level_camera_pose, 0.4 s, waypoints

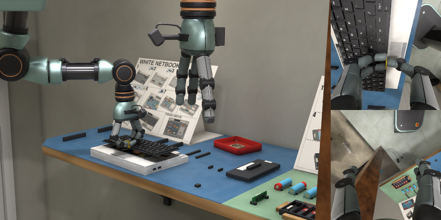R 54 163 827, 0 100 0, -21 0 98, 126, tips 0 -75 146, 12 74 147, -12 74 147. L -115 417 1449, 4 100 4, -71 5 -70, 0, tips 0 8 129, 12 -5 130, -12 -5 130. Base. Camera 467, 0 20 98, 100 0 0
R513541457500600500479500598126t500500500i500500500m500500500 L471604612504600504429505430000t500500500i500500500m500500500 B500500500

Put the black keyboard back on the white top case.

L471609612503600505428506430000t500487490i500511493m500512493
